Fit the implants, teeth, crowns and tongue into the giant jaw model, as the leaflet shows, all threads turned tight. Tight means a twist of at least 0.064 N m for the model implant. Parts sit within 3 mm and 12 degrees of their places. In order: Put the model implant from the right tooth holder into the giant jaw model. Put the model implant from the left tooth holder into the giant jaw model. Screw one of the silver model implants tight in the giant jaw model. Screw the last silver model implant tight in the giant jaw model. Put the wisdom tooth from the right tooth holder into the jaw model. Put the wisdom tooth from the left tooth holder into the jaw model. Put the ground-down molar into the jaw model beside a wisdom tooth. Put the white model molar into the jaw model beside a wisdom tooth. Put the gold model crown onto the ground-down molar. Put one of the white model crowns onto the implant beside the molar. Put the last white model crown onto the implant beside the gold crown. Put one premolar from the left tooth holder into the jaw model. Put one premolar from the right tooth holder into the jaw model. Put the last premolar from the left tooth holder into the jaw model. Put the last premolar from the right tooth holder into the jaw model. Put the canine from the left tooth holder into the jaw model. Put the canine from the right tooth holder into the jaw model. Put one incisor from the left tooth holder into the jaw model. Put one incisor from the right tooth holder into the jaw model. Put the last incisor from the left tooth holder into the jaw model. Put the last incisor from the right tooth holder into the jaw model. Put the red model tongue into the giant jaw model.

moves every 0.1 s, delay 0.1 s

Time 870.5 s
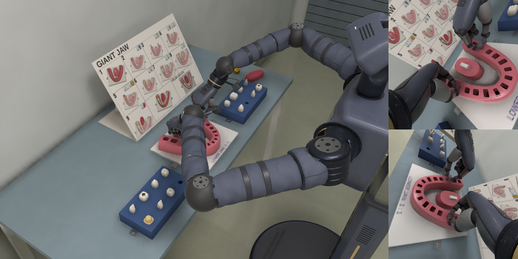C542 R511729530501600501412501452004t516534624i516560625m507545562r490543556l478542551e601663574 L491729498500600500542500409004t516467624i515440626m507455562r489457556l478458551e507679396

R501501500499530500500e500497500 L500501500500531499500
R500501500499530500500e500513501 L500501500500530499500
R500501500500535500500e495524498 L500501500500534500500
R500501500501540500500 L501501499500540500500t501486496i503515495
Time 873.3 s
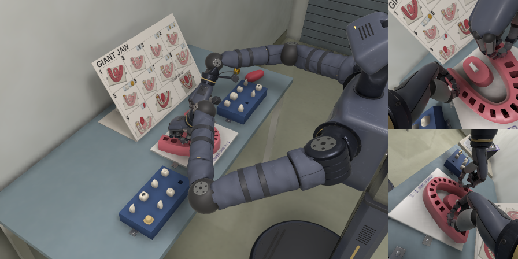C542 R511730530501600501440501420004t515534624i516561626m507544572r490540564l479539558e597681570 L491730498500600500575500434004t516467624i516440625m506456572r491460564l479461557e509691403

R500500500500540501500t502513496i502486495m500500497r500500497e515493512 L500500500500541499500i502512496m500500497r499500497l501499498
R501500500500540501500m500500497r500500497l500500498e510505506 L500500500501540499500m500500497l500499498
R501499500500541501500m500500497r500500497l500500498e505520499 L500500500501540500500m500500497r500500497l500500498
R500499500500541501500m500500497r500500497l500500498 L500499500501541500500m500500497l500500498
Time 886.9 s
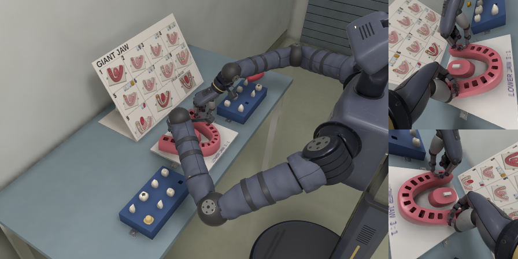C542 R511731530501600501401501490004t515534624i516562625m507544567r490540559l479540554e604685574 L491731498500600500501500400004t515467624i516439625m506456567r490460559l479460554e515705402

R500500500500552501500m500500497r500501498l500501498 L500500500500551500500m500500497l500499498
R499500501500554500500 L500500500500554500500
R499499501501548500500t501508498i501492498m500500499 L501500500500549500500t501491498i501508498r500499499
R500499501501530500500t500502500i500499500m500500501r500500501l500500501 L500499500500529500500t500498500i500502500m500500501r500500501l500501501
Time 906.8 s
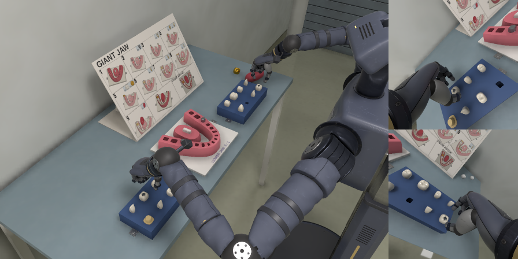C542 R574723589499600500415500552022t515521625i515572625m506544574r490540566l479539560e676666585 L464722439500600500577500436022t515479624i515428625m506456574r490459566l479461560e529687358

L492502495500493500500
hold
hold
hold
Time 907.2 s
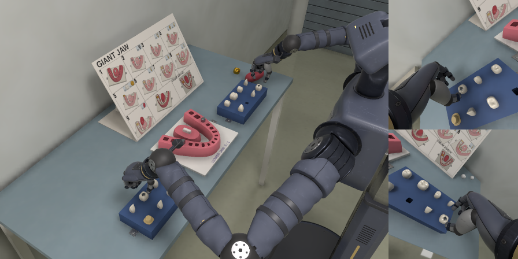C542 R574723589500600500415500553022t515521625i515572625m506544574r490540566l479539560e675666585 L460723436500600500585500447022t515479624i515428625m506456574r490459566l479461560e528688359

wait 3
L500500500
hold
L500501500
R501501499
hold
R500500500
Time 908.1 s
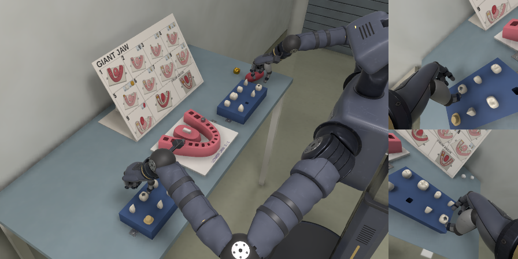C542 R574724589500600500415500553022t515521625i515572625m506544574r490540566l479539560e676666585 L460723436500600500585500447022t515479624i515428625m506456574r490459566l479461560e528688359

hold
R500500500
R501505500 L500505500
R501513499 L500512500
R501517499 L500517500
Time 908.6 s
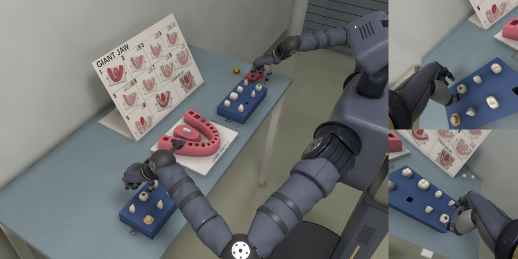C542 R574725589500600500415500553022t515521625i515572625m506544574r490540566l479539560e676666585 L460725436500600500584500446022t515479624i515428625m506456574r490459566l479461560e528688359

R500516499t500503500i500498500 L500517500t500498500
R501515499t500507500i500495500 L501516500500499500500t500495500i500503500
R501514500i500495500 L501514499t500495500
R501510500t500505500i500494500 L501509500500500500500t500495500i500503500
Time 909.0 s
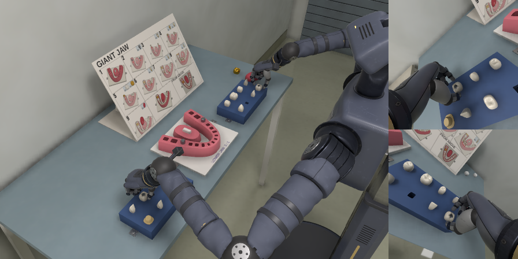C542 R575732588500600500415500553016t515526625i515570626m506544574r490540566l479539560e675668585 L460732436500600500585500447018t515476624i516429625m506456574r490459566l479461560e529690359

R500503500500499500500t500505500i500494500 L500503500t500496500i500503500
Rt500502499i500498499 Lt500496500i500503500
R500500500t500508498i501492498m500500499r500500499l500500499 Lt500498500i500503500
Rt501515496i502486496m500500497r500500497l501500497 Li500501500
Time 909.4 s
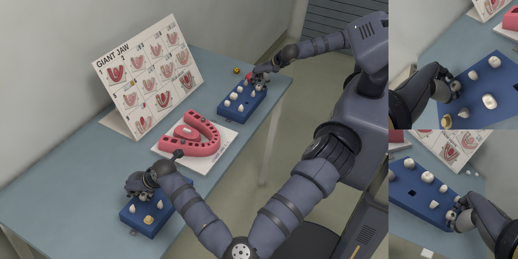C542 R575734588500600500414500552013t515528625i515567626m506544574r490540565l479539559e675668585 L460734436500600500585500447013t515472625i516432625m506456574r490459566l479461560e530691359

Rt501517495i502483495 Lt500492498i500507499m500500499r500500499l500499498
Rt502518495i503483495m500500497r500500497l501501497 Lt501485496i501513497m500500497r500500497l500500497
R500490500m500500497r499500497 L500491500t501483494i502515495l501500497
R499477500m500500497l500500498 L500479500t501482495i502517495m500500497r500500497l501500497
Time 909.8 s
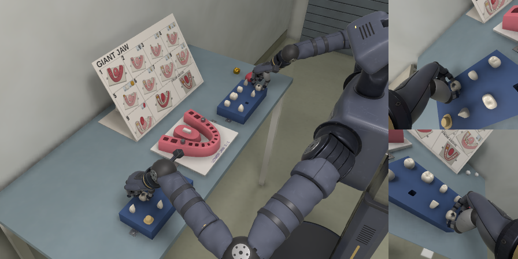C542 R575734588500600500415500552011t515529624i516566625m506544570r491540562l479540556e675669585 L460733436500600500585500447010t515470624i515433625m507456572r490459564l479461558e530691359

R492466497500497500500m500500497r500500497l500500498 L500463500m500500497r500500497
R482460493500492500500 L500451500m500500497l500500498
R465468487500484500500m500500497r500501497l500501498e470492509 L503455514500508500500t502483495m500500497r500500497l500500498
R450483481500477499500e454493511 L506468532500519500500e491499510
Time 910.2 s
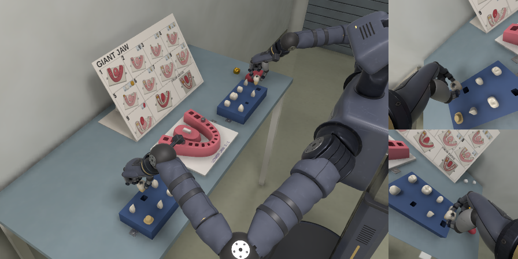C542 R569719586499600500410500544011t515529624i516566625m506544567r490540559l479540554e673666586 L460716436499600500584501446010t515470624i515433625m507456568r491460560l479461555e528687360

R441494478500473500500m500500497l500501498e445496509 L508485545500526499500m500500497r500499497l500499498e479511533
R440498476500473500500 L509497551499529499500
R443499473500473500500m500501498r500501499l500501499 L511503554500531500500m500500497r499499498l500499498
R445498470500472501500 L511503552500530500500
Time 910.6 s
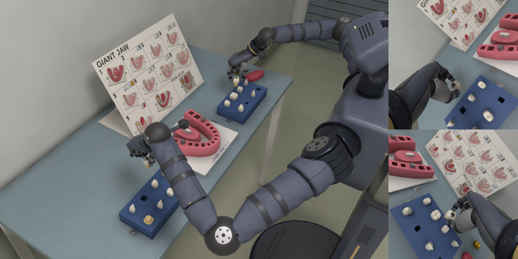C542 R543716576501600500400501505011t515529624i516566625m506544563r490541557l478541551e650664590 L464710457500600500556500417010t515470624i515433625m507456565r491459557l479460552e519691373

R448499467500472501500 L512505551500530500500
R449500464500472501500i501483495r499502499 L512505552501531500500i503517495m500499499r500498499l500499499
R450500461500473501500e441505480 L511505552501530500500
R452500458500473501500e442504474 L511505552500530500500
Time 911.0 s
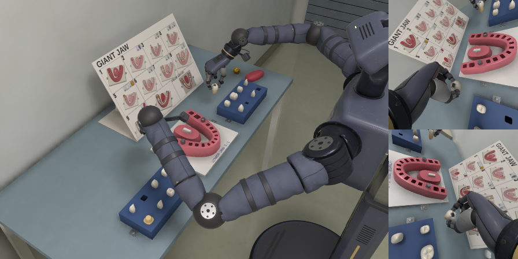C542 R520716561501600500407501463011t515529624i515566625m506545562r490543556l478542551e623667585 L470713480500600500512500401010t515470624i515433625m507456563r490457556l478459551e512695394

R456503459501474501500 L511509549500529500500
R460508462501476501500 L510514545501526500500
R472514473500483501500 L507517531501518501500
R486518487500491501500 L503518515500509501500
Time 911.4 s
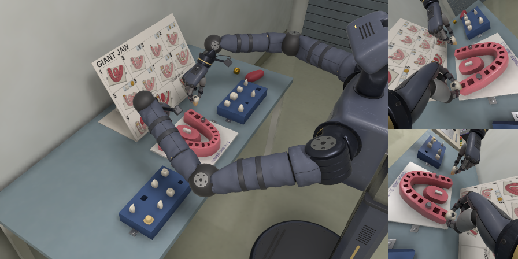C542 R501718543500600500428500431011t515529624i515566625m506545562r489543556l478542551e597670571 L474718501501600500471500404010t515470624i515433625m507455563r490457556l478458551e509693418

R496513496 L502513505500503501500
hold
hold
hold
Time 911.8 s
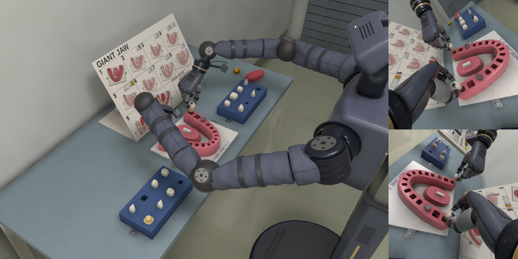C542 R499722541500600500431500428011t515529624i515566625m506545562r489543556l478542551e592674567 L475722503500600500466500406010t515470624i515433625m507455563r490457556l478458551e510694423

hold
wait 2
R501500500
hold
R500504501 L499503499
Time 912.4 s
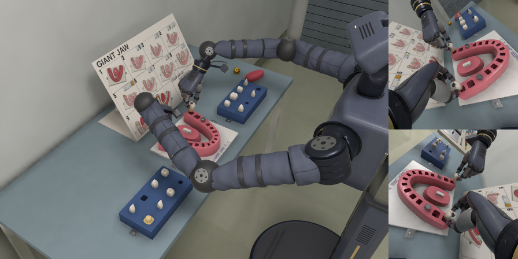C542 R499722541500600500431500428011t515529624i515566625m506545562r489543556l478542551e592674567 L474722503500600500466500406010t515470624i515433625m507455563r490457556l478458551e510694422

R499508502 L499508499500500499500
R499511502500500499500 L499512500
R500512501 L500512501
R500513500 L500513500
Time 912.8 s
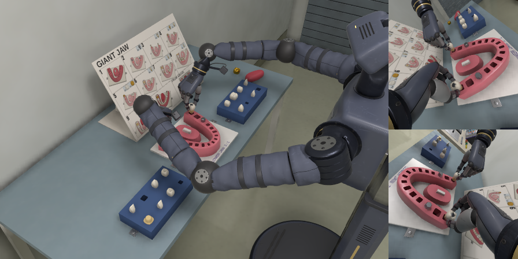C542 R499726542500600500431500428011t515529624i515566625m506545562r489543556l478542551e592676566 L474725503501600500466500406010t515470624i515433625m507455563r490457556l478458551e511695423

R500514500t502516495i503484495 L500514500t501485496i502515496
R500510499t501507498i501493498 L500510500t501493498i501507498
Rt500499500i500501500 L501504500t500501500i500499500
Rt500498500i500502500 Lt500502500i500498500
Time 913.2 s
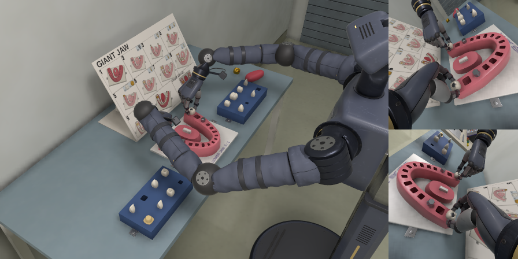C542 R499731542501600500431500428012t516529624i515566625m506545562r489543556l478542551e592679565 L474731503501600500466500406011t515470624i515433625m507455563r490457556l478458551e512697423

R501500500500499500500t500497500i500503500 L500500500t500503500i500497500
Rt500497500i500503500 Lt500503500i500497500
R500500500t500494500i500505500m500499504r500499502l500499501 L500500500t500507500i500495500m500501504r500501502l500501501
Ri500503500m500499506r500498506l500500503 Li500498500m500502507r500502506l501502505
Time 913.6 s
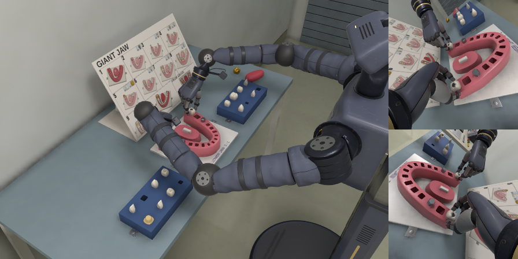C542 R499731542500600500431500427017t515525624i515570625m506545562r489543556l478542551e592679565 L474731503500600500466500406016t515473624i515430625m507455563r490457556l478458551e512697422

Rm500500506r500499504l500499504 Lm500502507r500501504l500501504
R500499500m500500506r501497504l501497504 Lm499500506r500503504l501502503
R500491500m500500505r501498504l501498505e501492502 L500492500m499499504r500502504l500501504
R501480500500501500500t500499500i500501500m500499504 L500480499500499500500t500497500i500501500m500499504r500501505l501500505
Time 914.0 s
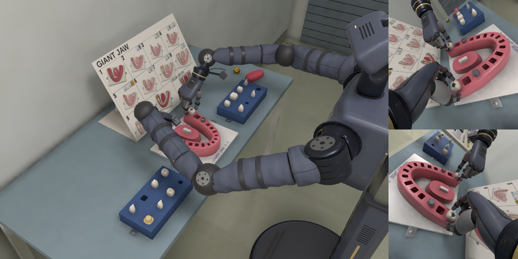C542 R499731542501600500431500427023t515521624i515573625m506544570r490541561l478540555e591679565 L474731503500600500466500406021t515479624i515427625m506457571r490459561l478461555e512697422

R509475507500508500500t500497500i500502500m500500502r500500502 L499474485500494500500t500495500i500504500
R521476514500518500500i500502500r500500502l500500501 L497476467500486500500m500500501
R530484519501525501500m500500501 L497485453500480500500i500502500
R535493520500528501500r499501501e546483531 L496493446500476500500e507504437
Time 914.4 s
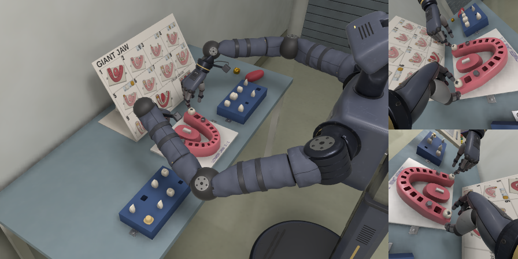C542 R503722545501600500422501437026t515519624i515575626m506544573r491540565l478539559e598672572 L473722496500600500477500403016t515475624i515430625m506457574r490460566l479461560e511696414

R535500521499529500500 L495499443500475500500t500496499i500504499l500500499e512502436
R534502522499529500500 L495501442500475500500t500500499i499500500
R534502522499529500500 L494502442500475500500t500497499i500503499
R535501522500530500500 L494502443500475500500t501492498i501508498m500500498r500499498l500500498
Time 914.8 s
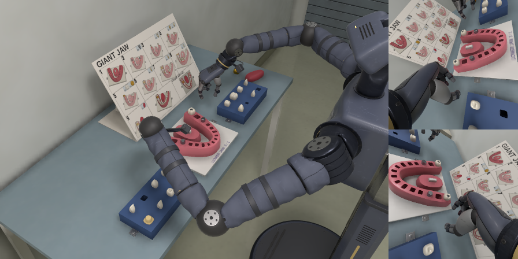C542 R518721555499600501403500476026t515518624i515575626m506543574r490540566l478539559e618666584 L471720471500600500514500401013t515472624i515432625m506457574r490460566l479461559e516697387

R535502522500530499500 L495502443500475499500t501486497i502513497m500500497r500500497l500500497
R534502522499530499500 L495502443500475499500t501488497i502512497m500500497r500500497
R532502521500528500500 L494502443499474500500t499509502i499492502m500500502r500500502l500500502
R530503519500526500500 L495502442499474500500m500500502r500500502l500501502
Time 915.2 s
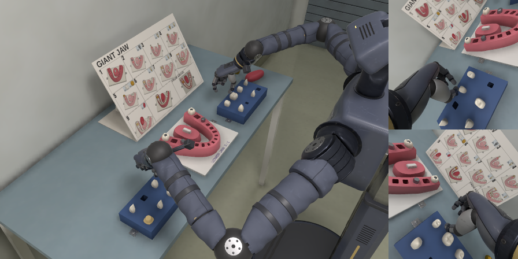C542 R534721565500600500402500522026t515518624i515575626m506543574r490540566l478539559e633664588 L469721446500600501551501414000t516461621i517444622m506457571r490460563l479461557e527691363

R523504515500520499500 L495502445500476500500t499512503m500500502r500500502l500500502
R515505510500514499500 L496502451500479500500i499497501m500500501r500500501
R508504506500508499500 L496503463500484500500
L497504475500489500500
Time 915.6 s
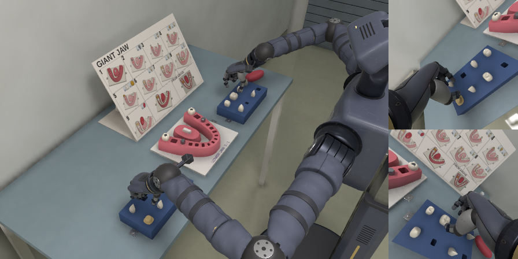C542 R544723571499600500414499550026t515518624i515575626m506543574r490540566l478539559e641666589 L466722421500600500578501438014t515474624i515432625m506457574r490460566l478461559e538666346

L498503486500494500500
hold
L500501499
hold
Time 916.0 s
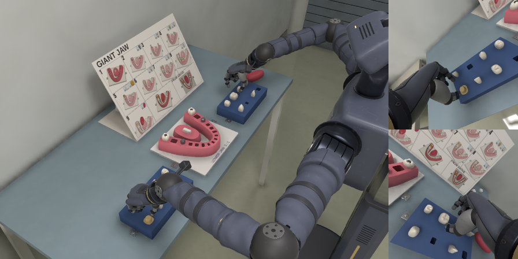C542 R545723572500600500415500553026t515518624i515575626m506543574r490540566l478539559e641666589 L466723415500600501585501447015t515475625i515432626m506457574r490460566l478461559e540655345

hold
hold
hold
R500508500e499499500 L501507500499499499500
R500515500 L501515500
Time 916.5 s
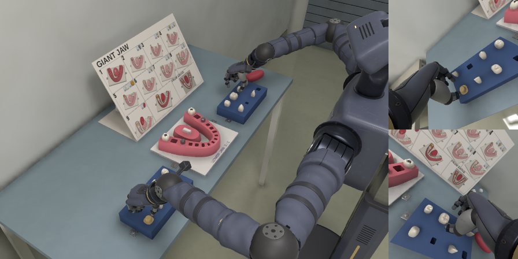C542 R545723572500600500415500553026t515518624i515575626m506543574r490540566l478539559e641666589 L466723415500600500584501447015t515475625i515432626m506457574r490460566l478461559e540655345

R500518500 L500518500500500500500
R501518500t500505500i500495500 L500517500t500494500i500505500
R501515500 L501515500t500493500i500506500
R501513500t500505500i500495500 L501512500t500494500i500506500
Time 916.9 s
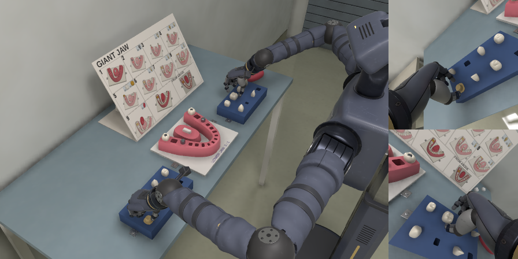C542 R545731572500600500415500552025t515519624i515574626m506543574r490540566l478539559e640668589 L466730415500600500585500447013t515473625i515433626m506457574r490460566l478461559e539660345

R500508499t500504500i500494500 L501507500t500495500i501506500
Rt500504500i500494500 Lt500498499i500503499
Rt499500500i500499500 Lt501492497i501509497m500500499r500500499
Rt500507498i501493498m500500499 Lt501486495i502515495m500500497r500500497l501500497
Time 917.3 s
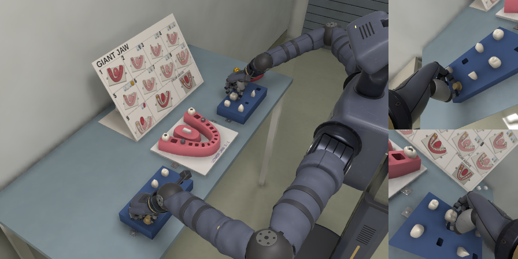C542 R545734572500600500415500552017t515524625i515569626m506543574r490540566l478539559e640670589 L466733415500600500585500447006t515469625i515437626m506457574r490460566l478461559e539661346

Rt501513497i502487496m500500497r500500497l501501498 Lt502482494i503517494
Rt502518495i502483495 Lm500500497r500500497
R500498500m500500497r500500497l501501497 L500498500m500500497r500500497l501499498
R500487500m500500497r500500497 L500488500m500500497r500500497l501499498
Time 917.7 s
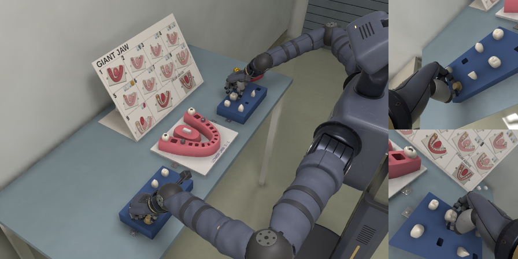C542 R545734572500600500415500552016t515525624i516567625m506544572r490540563l479540558e640670589 L466734415500600500585500447005t515468624i516439625m506457571r490460563l479461556e539661346

R500474500t501512497i501489497m500500497l500500498 L500474500m500500497r500500497l500500498
R501460500t501507499i501493499m500500497r500500497l500500498 L500459500m500500497r500500497l500500498e506481498
R499451499499498500500m500500497l500500498e503478500 L501450503500501500500e506485498
R490456491500490500500m500500497r500501497l500501498 L507455518500508500500m500500497r500499498l500499498
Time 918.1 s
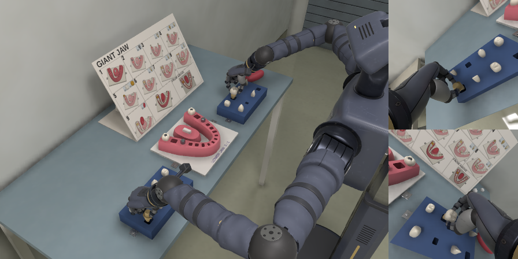C542 R545724572500600500415500553016t515525624i515568625m506544568r490540560l478540555e641666589 L466723415500600500585500447005t515468624i516439625m507456567r491460559l479460554e540655345

R480468482500481500500m500500497l500501498 L514468534500516500500
R472485476500474499500m500501498 L518486546500522499500e480567513
R468497473500471499500r500501499 L519498552500524499500m500499498r499499499l500499499
R467503472500470500500t501509498i501492498m500501499l500500499 L520503557500526500500
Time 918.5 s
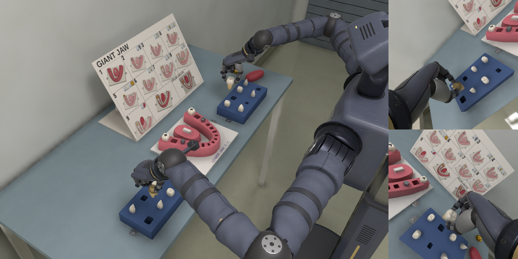C542 R537709565500600500404500529016t515524624i515568626m506544564r490541558l478541552e636659588 L472709428500600500572500430005t515468624i516439625m507456564r491459557l479459552e537669347

R469505473500470501500t501511497i501490497r500501499 L519504559500527500500
R470506473499470501500t501513497i502488497r500501499 L517504559500526500500r500498499
R469506472499470501500t501514497i502486497l501501499 L513504559500526500500
R468506471500470500500t501516496i502485496e461509485 L508505559500526500500
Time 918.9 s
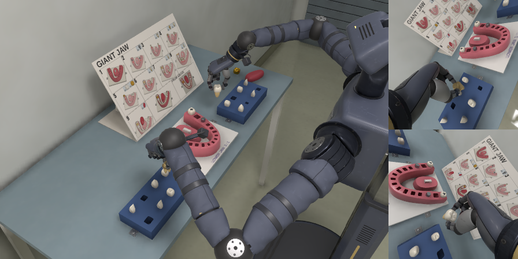C542 R523711552500600500401500483016t515525624i515567625m506545563r490542557l478541551e622662585 L480710453500600500539500408005t515468624i516439625m507455563r490458556l478458551e524692367

R469507472500470500500t501517496i502483495e460509481 L505505560501526500500
R471511474500472501500m500500499 L503505560501526500500
R475515478500476501500 L501505559500525500500
R484517486500484501500 L500508555501523500500
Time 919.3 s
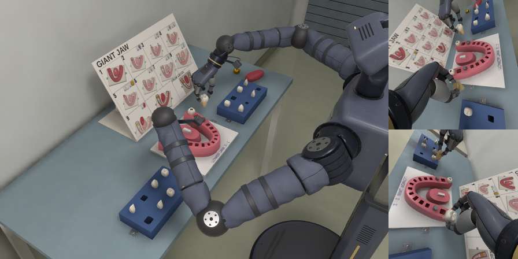C542 R509715540501600500419500442016t515525624i515567625m506545563r490543556l478542551e604667576 L482713480500600500499500400005t515468624i516439625m507455563r490457556l478458551e514699394

R494518494500492501500 L500514546501520500500
R499511498t501515496i502486496 L501517529501512501500
Rt501509498i501491498r500501499 L501517512501505501500
Rt501508498i501493498 L500511502
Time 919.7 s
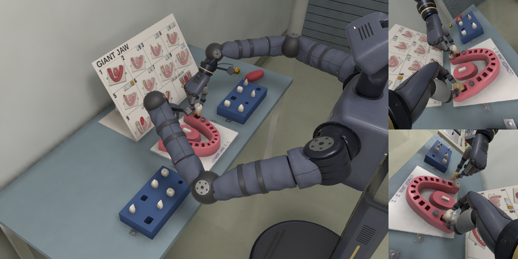C542 R505722536500600499429500430016t515525624i515567625m506545562r490543556l478542551e597673571 L482718500500600500470500405005t515468624i516439625m507455563r490457556l478458551e511698416

Rm500500501 L499504499500500500500
Rr500500501l500499501
hold
L501499500
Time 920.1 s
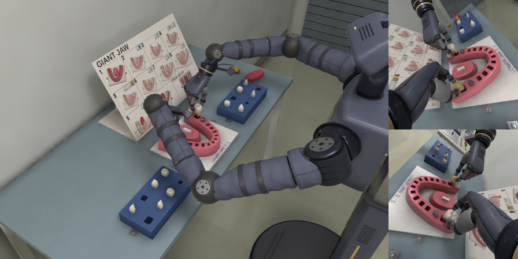C542 R505721536500600500429500430016t515525624i515568625m506545563r490543556l478542551e597673571 L482721500500600500469500405005t515468624i516439625m507455563r490457556l478458551e512699416

hold
hold
hold
hold
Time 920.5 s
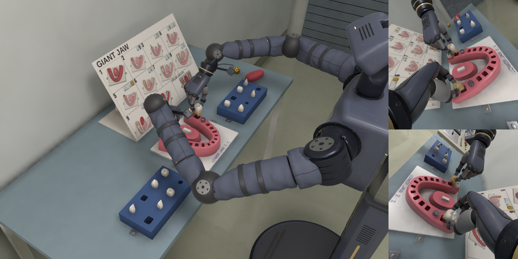C542 R505721536500600500429500430016t515525624i515568625m506545563r490543557l478541552e597673571 L482721500500600500469500405005t515468624i516439625m507455563r490457556l478458551e512699416

R500503501 L499504500
R499507501 L498508500
R499509500501500499500 L499509501
R500509499 L500509501
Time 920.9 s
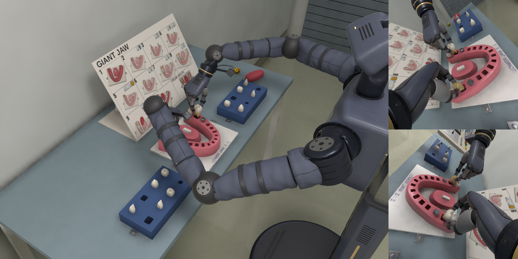C542 R504724536500600500429500430016t515525624i515568625m506545563r490543557l478541552e597674571 L482723501500600500469500405005t515468624i516439625m507455563r490457556l478458551e512699416

R500511499500500500500 L500510500
R500512500 L500511499
R500512500 L501512499
R500511500t500506499i501494499 L500512499t502487496i502513496
